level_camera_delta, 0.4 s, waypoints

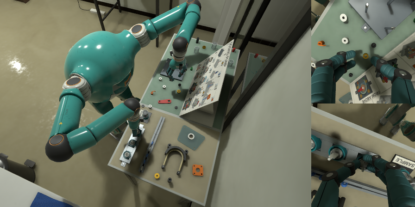R -108 915 379, -2 100 -4, -4 4 100, 8, tips 0 -14 146, 12 7 146, -12 15 147. L 114 853 686, 0 100 0, 94 0 35, 30, tips 0 24 145, 12 -23 147, -12 -23 147. Base. Camera 965, 0 86 51, 100 0 0

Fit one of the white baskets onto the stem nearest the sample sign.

R501494500500500500509t500497500i500506500m500504500 L500500500500500500501t500500499i500500500m500500500 B500500500
